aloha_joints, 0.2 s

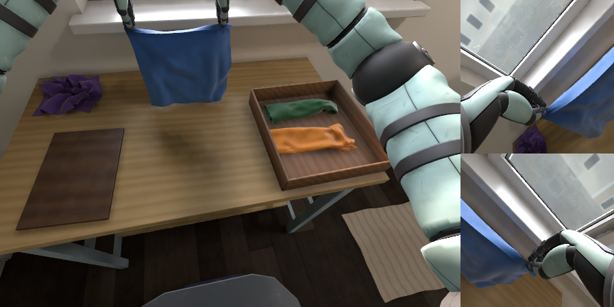R joints 96 37 -45 68 78 -100 74, 719 -106 255, 10 1 -100, 100 0 10, 0, tips 12 35 103, 18 46 105, 4 45 104. L joints 94 34 -39 68 74 -103 74, 719 104 256, 10 0 -99, -99 0 -10, 0, tips 13 -36 102, 18 -46 105, 4 -46 104. Torso joints 154. Base. Camera 201 -16 491, 53 -14 -84, -18 -98 5
[1.644, 0.600, -0.686, 1.195, 1.295, -1.802, 1.289, 0.00, 0.013, -0.036, 0.102, 0.018, -0.046, 0.105, 0.004, -0.046, 0.104, 1.679, 0.644, -0.780, 1.193, 1.356, -1.742, 1.293, 0.00, 0.012, 0.035, 0.103, 0.018, 0.046, 0.105, 0.004, 0.045, 0.104, 0.154, 0.000, 0.000, 0.000]

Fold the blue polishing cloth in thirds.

[1.586, 0.623, -0.696, 1.297, 1.269, -1.803, 1.341, 0.00, 0.014, -0.043, 0.100, 0.017, -0.040, 0.102, 0.004, -0.044, 0.103, 1.625, 0.671, -0.788, 1.293, 1.329, -1.739, 1.347, 0.00, 0.014, 0.043, 0.100, 0.017, 0.038, 0.102, 0.004, 0.046, 0.104, 0.154, 0.000, 0.000, 0.000]
